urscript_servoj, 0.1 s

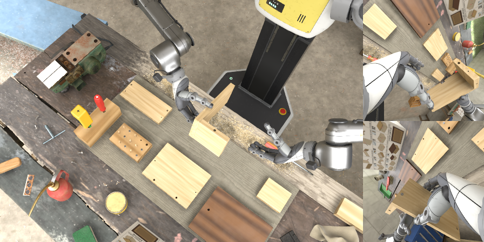R joints 61 59 -69 121 83 -30 152, 598 -10 1101, 1 100 0, 28 0 -96, 83, tips 10 1 134, 25 100 136, 7 101 135, -11 101 131. L joints 47 80 -56 123 117 -35 112, 546 179 1084, -3 -100 -3, -31 -2 95, 103, tips 9 8 133, 25 -111 135, 7 -111 135, -11 -111 131. Torso joints 811. Base. Camera 999 182 2055, -33 -23 -92, -61 79 2
servoj([1.0663, 1.0348, -1.2094, 2.1125, 1.4452, -0.5208, 2.6557]) # right
rq_move(50) # right
set_thumb([0.010, 0.001, 0.134]) # right
set_index([0.025, 0.100, 0.136]) # right
set_middle([0.007, 0.101, 0.135]) # right
set_ring([-0.011, 0.101, 0.131]) # right
servoj([0.8141, 1.3974, -0.9841, 2.1529, 2.0351, -0.6178, 1.9523]) # left
rq_move(2) # left
set_thumb([0.009, 0.008, 0.133]) # left
set_index([0.025, -0.111, 0.135]) # left
set_middle([0.007, -0.111, 0.135]) # left
set_ring([-0.011, -0.111, 0.131]) # left
set_torso([0.811])
set_base([0.000, 0.000, 0.0000])

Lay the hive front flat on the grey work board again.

servoj([1.0662, 1.0332, -1.2082, 2.1098, 1.4526, -0.5194, 2.6495]) # right
rq_move(89) # right
set_thumb([0.012, 0.051, 0.126]) # right
set_index([0.024, 0.071, 0.134]) # right
set_middle([0.006, 0.085, 0.133]) # right
set_ring([-0.011, 0.093, 0.132]) # right
servoj([0.8066, 1.3994, -0.9812, 2.1608, 2.0484, -0.6017, 1.9690]) # left
set_thumb([0.009, 0.009, 0.134]) # left
set_index([0.025, -0.112, 0.136]) # left
set_base([0.000, 0.000, -0.0001])
